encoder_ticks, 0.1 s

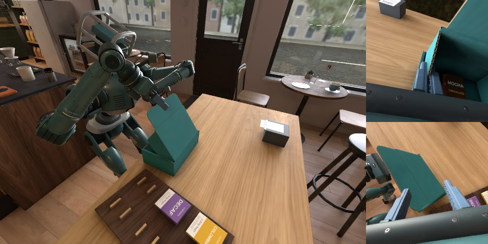R joints 103 43 -54 83 -74 100 -22, 497 -185 308, 29 52 -80, 93 -34 11, 66. L joints 108 13 -100 121 -138 102 113, 473 9 129, 90 8 -42, 10 -99 4, 3. Torso joints 276. Base. Camera 830 -595 593, -41 72 -57, 86 51 3
3224,2539,1436,2992,1203,3184,1802,66,3273,2200,915,3428,475,3205,3335,3,276,0,0,2048

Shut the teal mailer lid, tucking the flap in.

3230,2457,1423,2938,1187,3182,1716,66,3271,2200,916,3425,479,3204,3333,5,276,0,0,2048
